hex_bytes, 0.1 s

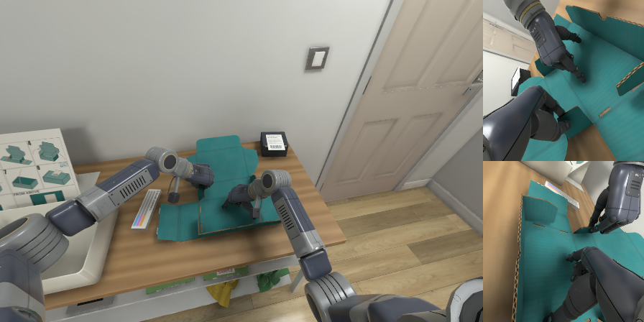R -10 646 405, 0 100 0, -92 0 39, 76, tips 16 -15 121, 18 109 123, 6 44 74, -10 40 66, -22 39 60. L -149 592 472, -20 93 31, -97 -14 -20, 0, tips 15 -42 124, 16 -53 126, 6 -44 66, -9 -40 58, -21 -40 53. Base. Camera 658, 0 69 72, 100 0 0

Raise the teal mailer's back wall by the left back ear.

8038037FF8008008005F48008008008008008008008008008008008008008008008787E57FE7C7793772FFF800800800800800800800800800800800800800800800800800800
